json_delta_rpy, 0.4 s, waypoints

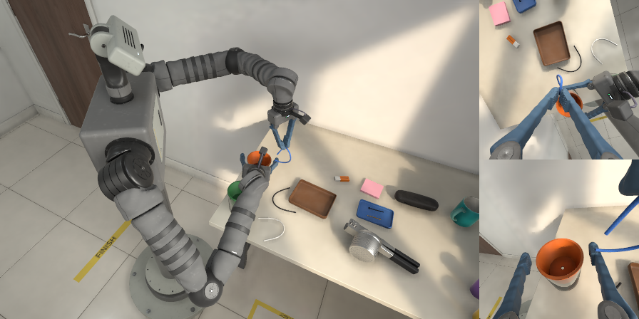R 462 18 110, 27 86 -44, 95 -31 -1, 124. L 536 -32 233, 13 -5 -99, -91 -41 -10, 2. Camera 249 -767 944, 12 69 -72, 99 -15 2

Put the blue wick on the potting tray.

{"right": {"position": {"x": -7.7, "y": -19.1, "z": 26.1}}, "left": {"position": {"x": 94.3, "y": -68.2, "z": -41.2}, "rotation": {"roll": -1.8, "pitch": -14.1, "yaw": -18.2}, "grip": 0.00}}
